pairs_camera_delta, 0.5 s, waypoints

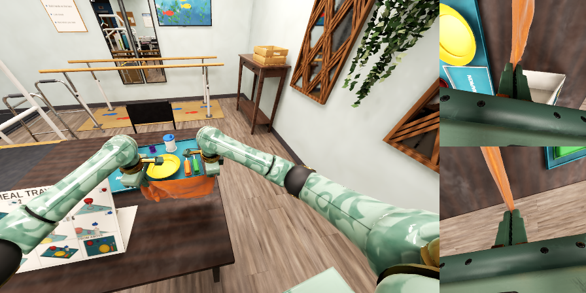R -35 114 615, -3 65 76, -19 -75 64, 2. L -288 143 576, -3 64 76, -3 76 -64, 3. Base. Head -18 40. Camera 677, 0 -77 -64

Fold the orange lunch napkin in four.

R: position x=+2 y=+26 z=+15 grip=-2 | L: position x=+1 y=+26 z=+17 rotation rx=-0.2 ry=-0.1 rz=+0.1 grip=-3 | base forward=+0 left=+0 turn_left=+0.0
